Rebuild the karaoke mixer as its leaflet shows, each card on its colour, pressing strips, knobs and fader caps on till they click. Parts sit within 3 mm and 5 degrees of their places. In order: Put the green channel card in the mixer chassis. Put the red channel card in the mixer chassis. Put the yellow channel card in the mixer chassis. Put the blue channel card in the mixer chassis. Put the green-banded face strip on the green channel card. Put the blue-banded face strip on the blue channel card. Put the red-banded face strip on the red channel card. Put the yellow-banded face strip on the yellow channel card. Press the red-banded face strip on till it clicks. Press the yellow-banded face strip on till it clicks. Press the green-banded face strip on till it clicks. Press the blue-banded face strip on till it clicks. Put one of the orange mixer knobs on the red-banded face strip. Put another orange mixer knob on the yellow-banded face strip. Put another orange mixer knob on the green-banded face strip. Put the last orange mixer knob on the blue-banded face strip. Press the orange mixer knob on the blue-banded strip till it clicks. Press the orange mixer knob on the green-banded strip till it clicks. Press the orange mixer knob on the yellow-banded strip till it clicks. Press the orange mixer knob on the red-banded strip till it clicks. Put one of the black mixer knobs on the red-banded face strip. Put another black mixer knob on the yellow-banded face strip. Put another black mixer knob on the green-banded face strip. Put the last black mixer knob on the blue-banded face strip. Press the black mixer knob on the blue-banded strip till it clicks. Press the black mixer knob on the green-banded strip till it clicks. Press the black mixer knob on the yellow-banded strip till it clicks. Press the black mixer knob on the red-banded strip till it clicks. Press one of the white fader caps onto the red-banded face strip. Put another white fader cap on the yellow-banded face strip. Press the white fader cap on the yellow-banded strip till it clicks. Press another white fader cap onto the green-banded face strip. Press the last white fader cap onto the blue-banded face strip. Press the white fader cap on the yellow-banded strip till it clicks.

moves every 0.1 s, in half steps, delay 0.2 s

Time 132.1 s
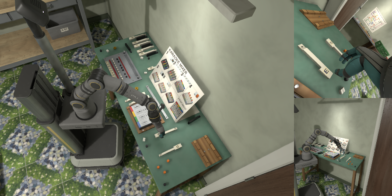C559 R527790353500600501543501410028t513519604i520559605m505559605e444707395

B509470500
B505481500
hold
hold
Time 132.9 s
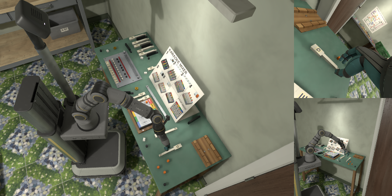C559 R531790342500600501543501410028t513519604i520559605m505559605e449707381

R513494464500508500500
R524502433500514500500
R530518412500518500500
R530540410500518500500
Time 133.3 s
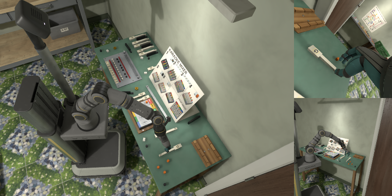C559 R532789338500600501540501408028t513519604i520559605m505559605e451709380

R526558422499516498500
R516560447
R509552469499506498500
R504534488
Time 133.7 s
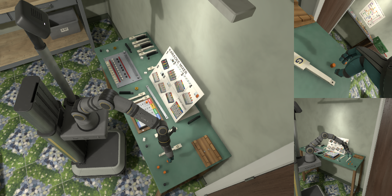C559 R536797324500600501531501405028t513519604i520559605m505559605e459717375

R501518494
hold
hold
hold
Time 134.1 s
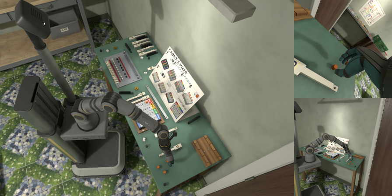C559 R537801323500600500530500405028t513519604i520559605m505559605e461719374

R501516502
R501530502498500501500
R501540502
R503536501
R500526500
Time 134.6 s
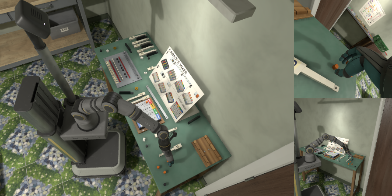C559 R537803323500600500530500405028t513519604i520559605m505559605e462721374

hold
hold
R500502500
hold
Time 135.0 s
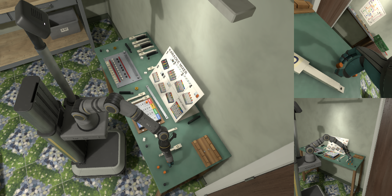C559 R537807324500600500530500405028t513519604i520559605m505559605e463723375

hold
Rt500503500i500497500m500497500
Rt500505500i500494500m500495500
Rm500495500
Rt500504500i500494500m500494500
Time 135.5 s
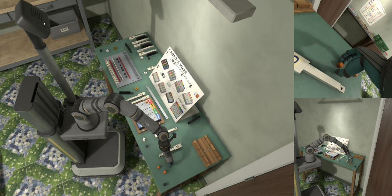C559 R537808324500600500530500405023t513521604i520557606m505557605e463723375

Rt500504500i500494500m500494500
Rt500504500i500494500m500494500
Rt500504500i500494500m500494500
Rt500501500i500494500m500494500
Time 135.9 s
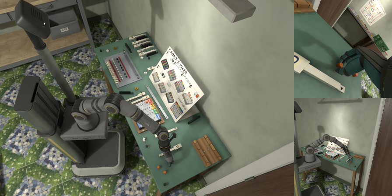C559 R537808324500600500530500405011t513526605i520549606m506550606e463723375

Rt500503499i499498499m500498499
Rt501509497i499496498m500497497
Rt501515495i498496497m499496496
Rt501515495i499494497m499495497
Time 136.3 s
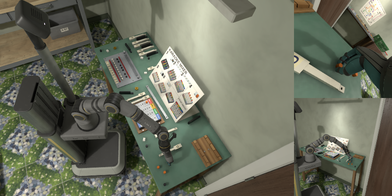C559 R537808324500600500530500405009t513526604i520547606m506548605e463723375

R500496500m499494498
R500474500i499493498
R500448500i498493498
R498414504
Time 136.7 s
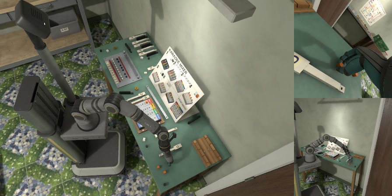C559 R537806324500600500530500405007t513528604i521548605m505548605e463722375

R495396515
R483408548500498500500
R471438585500496500500
R460468613500494500500
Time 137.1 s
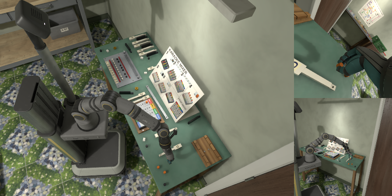C559 R536792327500600500531500405007t512528604i520548606m505548605e458716376

R457486627500494500500e448452545
R456496632501494502500
R456498632501494502500
R454500633501494502500
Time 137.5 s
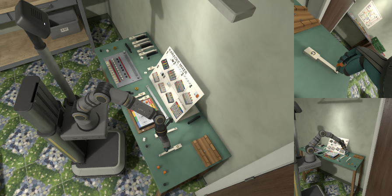C559 R529789347500600499534499406007t512528604i520548606m505548605e450708384

R454500633
R454500633501494502500
R456500632
R456500632501494502500
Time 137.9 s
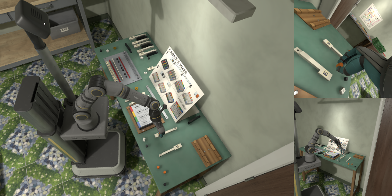C559 R524789366500600500536499407007t512528604i520548606m505548605e443703390

R456500632
R453500631500494500500
R455500630500494500500
R455500628500494500500
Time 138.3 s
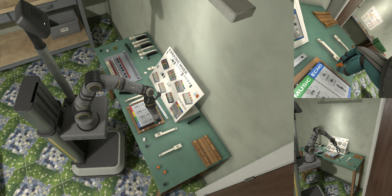C559 R516789389500600500539500408007t512528604i520548606m505548605e439702395

R460504620501494502500
R469512593
R479520561
R489518531
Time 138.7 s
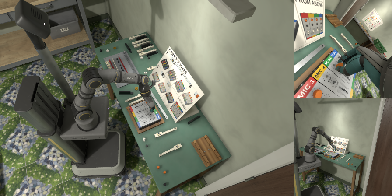C559 R511790406500600499542499409007t512528604i520548606m505548605e437702399

hold
hold
R500500500
hold
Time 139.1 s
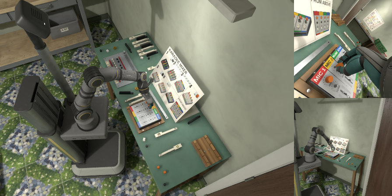C559 R509792410500600500542500409007t512528604i520548606m505548605e438703401

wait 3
R502498496
hold
Rt501512497i498492497m500493497
hold
hold
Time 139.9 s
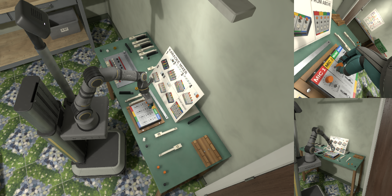C559 R509792410500600500542500409007t512528604i520548605m505548605e438703401

R502506496
R503512493
R503518493
R502520496
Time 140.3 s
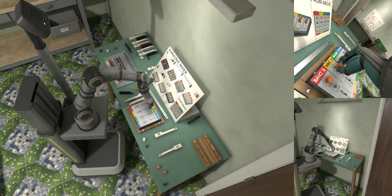C559 R509792410500600500542500409007t512528604i520547605m505548605e438703401

R501516497
hold
hold
hold
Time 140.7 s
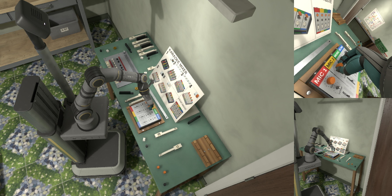C559 R510795409500600500542500409007t512528604i520547605m505548605e439703401

hold
R502500499t500507498i500496499m500497499
R502502499t499500500i500499500m500499500
Rt500499500i500501500m500501500
R500502500t500498500i499502500m500502500
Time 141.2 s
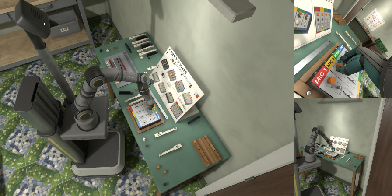C559 R510795409500600500542500409008t512527605i520548606m505548606e440704401

R500502500t500498500i499503500m500503500
R499498498t500498500i500503500m500503500
R501474494t501493499i500510499m500510499
R503448486t501494500
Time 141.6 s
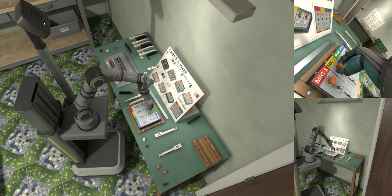C559 R510796409500600500542500409015t512524605i519551606m505551606e440704402

R508440450500502500500t501496500i500507500
R512448410500504500500
R518470375
R519488358500506500500
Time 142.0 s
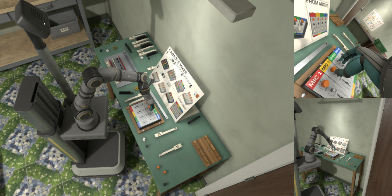C559 R511787401500600500541500409028t513519605i520559605m505560605e436701398

R520502352
R521510350499506498500
R520514348499506498500
R520514348500506500500
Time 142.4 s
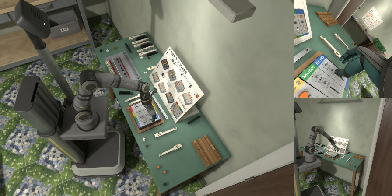C559 R513787381500600500539500408028t513519605i520559606m505560605e435700392

R520514348500506500500
R521514350500506500500
R520514348499506498500
R520514348499506498500
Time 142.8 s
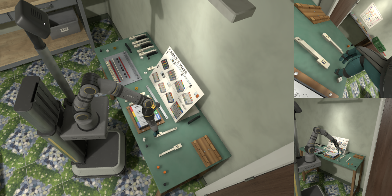C559 R517790355500600500535501406028t513519605i520559606m505560605e438701388

R521516350499506498500
R519520351
R520528355499506498500
R517538366
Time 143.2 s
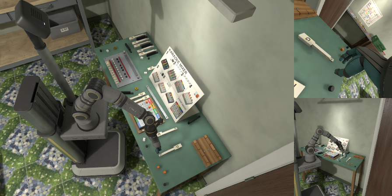C559 R519792334500600500533500406028t513519605i520559606m505560605e445705382

R515544396
R510546430500502500500
R505534464
hold
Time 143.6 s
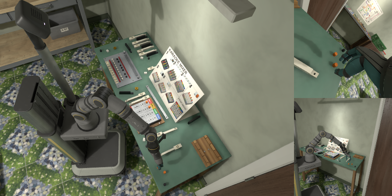C559 R521799315500600500531500405028t513519605i520559606m505560605e452711374

hold
hold
hold
hold
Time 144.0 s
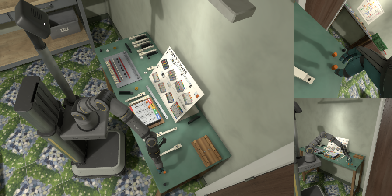C559 R521801314500600500531500405028t513519605i520559606m505560605e454713373

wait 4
R501514502
R501528502e510510496
R501538502e515514498
R501538502e516516499
R501526502e513512501
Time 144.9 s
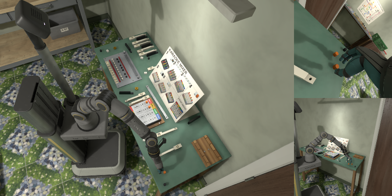C559 R522805314500600500531500405028t513519605i520559606m505560605e455714373

Re506506501
hold
hold
hold
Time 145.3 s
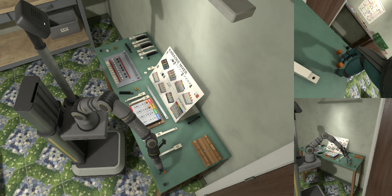C559 R522808314500600500531500405028t513519605i520559606m505560605e457715373

Rt500506500i500494500m500496501
hold
Rt500506500i500494500m500495500
Rt500505500i500494500m500494500
Rt500505500i500494500m500494500
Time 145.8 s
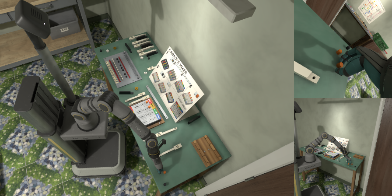C559 R522808314500600500531500405018t513524605i520554606m505556606e457715373

Rt500505500i500494500m500495500
Rt500505500i500493500m500494500
Rt500503499i500497499m500498499
Rt500508497i499496498m500496498
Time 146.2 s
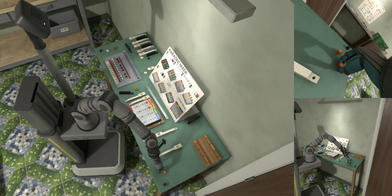C559 R522807314500600500531500405010t513527605i520549606m505551606e457715373

R500500500498502501500t501514495i499495497m500495497
R500486500t501515495m500494497
R500458500t501515495i499493498m500493497
R499426503500500500500
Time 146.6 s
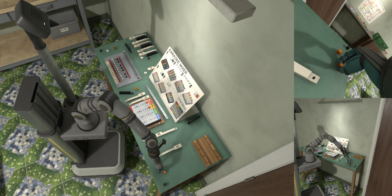C559 R522807314500600500530500405007t513529604i520548605m505550605e457715373

R499398513
R495400541500498500500i498493497
R490424582500496500500
R487458617500494500500
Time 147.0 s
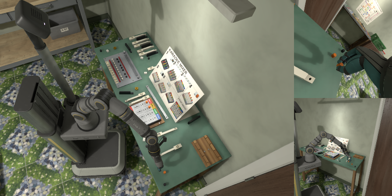C559 R522794316500600500530500405007t513529604i521547606m505550605e451710374

R485480637500494500500
R486494646500494500500
R485498649501494502500
R485500649501494502500
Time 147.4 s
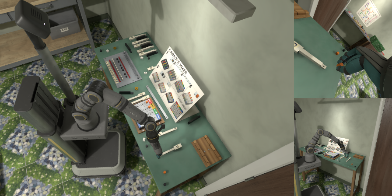C559 R520789336501600499533499406007t513529604i520547605m505550605e444703382

R484500647501494502500
R484500647501494502500
R484500647501494502500
R483500648500494500500e487496525
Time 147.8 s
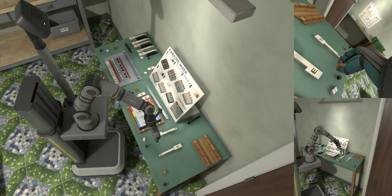C559 R518789359500600499536499407007t513529604i520547605m505550605e439701389

R483500648500494500500t503514495
R483500646500494500500
R487502643501494502500
R488508623501494502500
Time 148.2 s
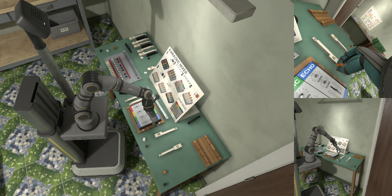C559 R515789386501600499540499408007t514529604i520547605m505550605e437701393

R490516589
R494518554
R497514525
hold
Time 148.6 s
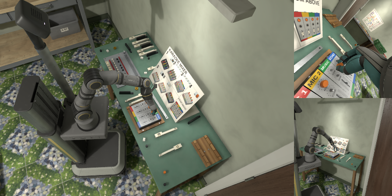C559 R514791400500600499542499409007t514529604i520548605m505550605e439702398

hold
hold
hold
hold
hold
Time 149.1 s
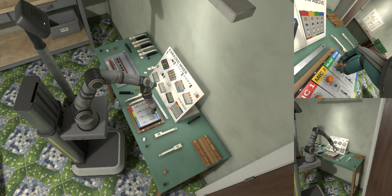C559 R514791401500600499542500409007t514529604i520548605m505550605e439703398

R501498497
hold
Rt500513495
R501500497
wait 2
R501506497502498499500
R503510498
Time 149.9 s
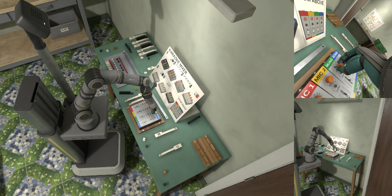C559 R514792400500600499542500409007t513529604i520547605m505550605e439702398

R503518498
R502520499
R502516499
hold
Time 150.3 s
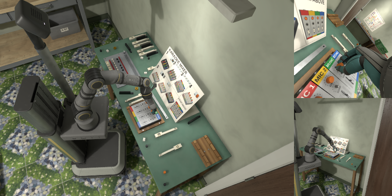C559 R514793400500600500542500409007t513529604i520547605m505550605e440703398

hold
hold
hold
R499502498t501507498i499497499m500496498
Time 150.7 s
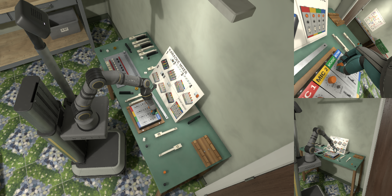C559 R514795400500600500542500409007t513529604i520547605m505550605e441703399

Rt501500500i500499500m500499500
Rt500499500i500501500m500501500
R502502499t500499500i500502500m500502500
R502502499t500499500i500503500m500503500
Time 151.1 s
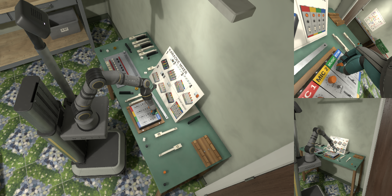C559 R514795400500600500543500409010t513527605i521548606m505551606e441703399

R502498499t500498500i500503500m500503500
R502474496t500492500i500511500m500509500
R501450487i500509500m500507500
R509440451500502500500m500504500
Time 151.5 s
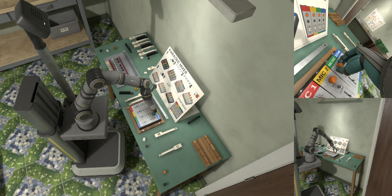C559 R514795400500600500542500409016t513525605i521553606m505555606e440703399

R517448411500504500500t499498500
R523468376500506500500
R526488361
R526502354500506500500
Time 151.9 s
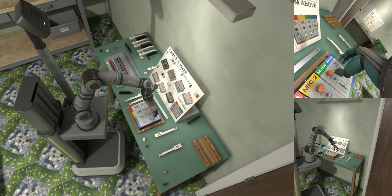C559 R516787390500600500541500409027t513519605i521560606m505559606e437701394

R527510353500506500500
R529514351500506500500
R529516351500506500500
R529516351499506498500
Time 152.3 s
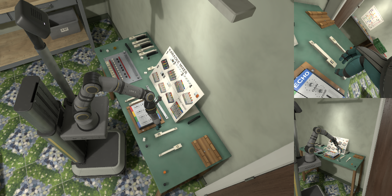C559 R520788367500600501538501408027t512520605i521560606m505559606e440701389

R526516351499506498500
R526514351497506499500
R526514351
R529516351499506498500
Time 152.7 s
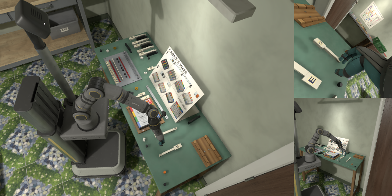C559 R524790344500600501535501406027t512520605i521560606m505559606e446705384

R527520353
R526528358499506498500
R524538369
R519544398500504500500
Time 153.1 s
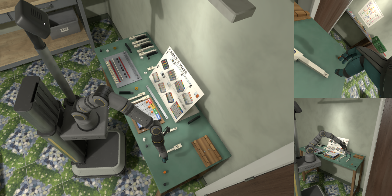C559 R529794318500600500532500405027t512520605i521560606m505559606e453712375

R512546433
R508534464
hold
hold
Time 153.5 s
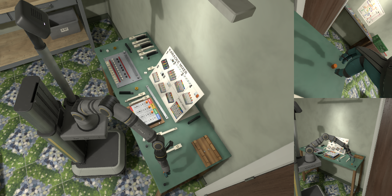C559 R531800307500600501531501405027t512520605i521560606m505559606e459719367

hold
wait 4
R499500503
hold
hold
